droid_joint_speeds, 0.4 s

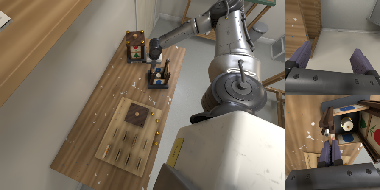R joints 78 83 -117 105 76 -53 -90, 347 -515 193, 0 0 -100, -89 -45 0, 4. L joints 77 101 -104 122 77 -66 23, 279 518 287, 0 0 -100, 0 100 0, 94. Torso joints 618. Base. Head -62 68. Camera 186 -50 862, 17 -33 -93, -89 -46 0

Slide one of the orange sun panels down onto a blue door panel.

[0.00, 0.00, 0.00, 0.00, 0.00, 0.00, 0.00, 0.80, 0.00, 0.00, 0.00, 0.00, 0.00, 0.00, 0.00, 0.00, 0.000, 0.000, 0.000, 0.000, 0.00, 0.00]
